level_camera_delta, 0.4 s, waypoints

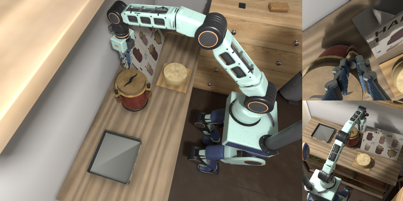R -136 720 621, -1 100 -1, 52 1 85, 17. Base. Camera 950, -2 88 48, 100 2 0

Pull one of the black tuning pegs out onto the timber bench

R500493499501603500483 B500500500
